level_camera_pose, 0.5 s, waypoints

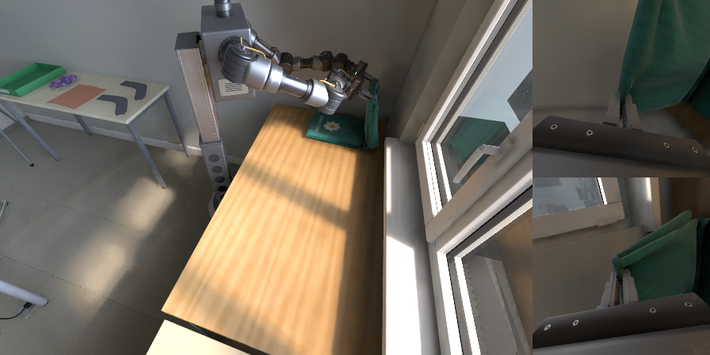R 503 658 1107, 88 36 -31, -34 93 12, 8. L 565 658 1278, 87 37 -32, -35 93 12, 7. Base. Camera 963, -3 75 66, 100 3 0
R626664527588536469466593512008 L641664570587537468465593512007 B500500500

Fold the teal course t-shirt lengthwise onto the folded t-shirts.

R619670529587538469464592513008 L634670572587538468464592514005
